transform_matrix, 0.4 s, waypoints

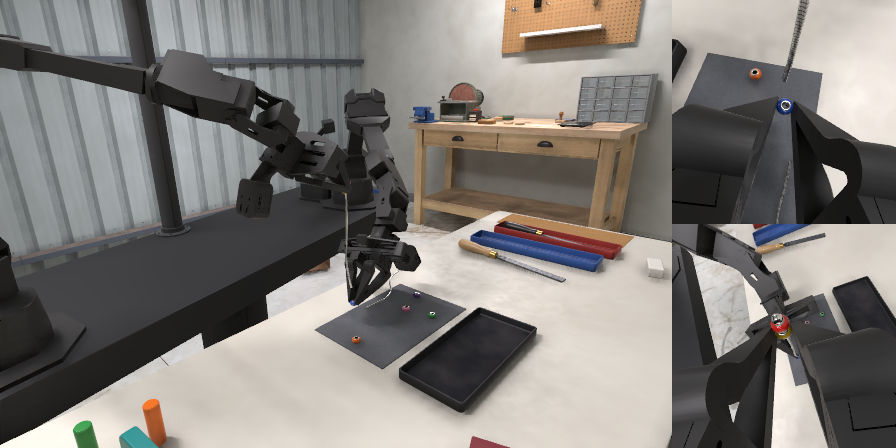R 418 -94 241, 19 73 -66, 97 -26 0, 13. L 424 -69 44, 3 -71 -70, -97 16 -20, 13. Camera 777 -601 389, -56 77 -31, 81 58 -4
right matrix: 0.172 0.966 0.192 0.418 0.636 -0.258 0.727 -0.094 0.752 -0.003 -0.659 0.241; gripper: 0.013
left matrix: -0.252 -0.967 0.027 0.424 -0.686 0.159 -0.710 -0.069 0.682 -0.198 -0.704 0.044; gripper: 0.013

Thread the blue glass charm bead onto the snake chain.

right matrix: 0.172 0.966 0.193 0.418 0.637 -0.258 0.727 -0.094 0.752 -0.002 -0.659 0.241; gripper: 0.003
left matrix: -0.302 -0.953 0.030 0.426 -0.685 0.195 -0.702 -0.071 0.664 -0.233 -0.711 0.049; gripper: 0.003
